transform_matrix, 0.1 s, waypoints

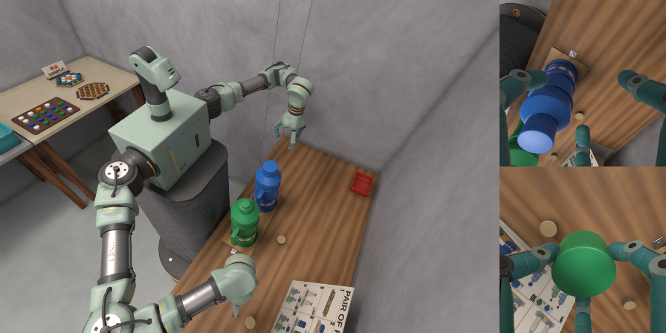R 465 -262 184, 0 0 -100, -38 93 0, 55, tips 0 -35 146, 31 19 146, -30 18 146. L 369 330 341, -1 0 -100, 51 86 0, 81, tips 0 49 146, 42 -25 146, -42 -24 146. Base. Camera 533 -390 1025, -27 57 -78, 88 48 4
right matrix: -0.927 -0.376 0.003 0.465 -0.376 0.927 -0.004 -0.262 -0.001 -0.004 -1.000 0.184; gripper: 0.055; thumb: 0.000 -0.035 0.146; index: 0.031 0.019 0.146; middle: -0.030 0.018 0.146
left matrix: -0.862 0.508 -0.005 0.369 0.508 0.862 0.003 0.330 0.006 0.000 -1.000 0.341; gripper: 0.081; thumb: 0.000 0.049 0.146; index: 0.042 -0.025 0.146; middle: -0.042 -0.024 0.146
base: 0.000 0.000 0.000

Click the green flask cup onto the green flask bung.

right matrix: -0.808 -0.589 -0.001 0.426 -0.589 0.808 0.003 -0.169 -0.001 0.003 -1.000 0.254; gripper: 0.041; thumb: 0.000 -0.005 0.132; index: -0.006 -0.003 0.125; middle: 0.006 -0.003 0.124
left matrix: -0.862 0.508 -0.004 0.368 0.508 0.862 0.002 0.330 0.005 0.000 -1.000 0.341; gripper: 0.082; thumb: 0.000 0.048 0.146; index: 0.043 -0.025 0.147
base: 0.000 0.000 0.001
